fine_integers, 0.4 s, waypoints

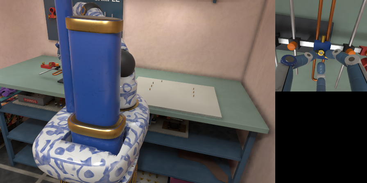R 433 481 128, -1 -1 -100, 45 89 -1, 21, tips 0 -18 146, 18 9 147, -15 9 146. Base. Camera -657 -234 500, 89 20 -41, 24 -97 6
43348,48123,12801,-7178,-30479,165,2092,0,-1783,14636,1770,863,14691,-1549,889,14635,0,0,0

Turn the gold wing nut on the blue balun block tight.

43252,47686,12801,-13519,-28265,151,1981,0,-1755,14666,1272,951,14590,-1591,895,14664,-2,-40,0
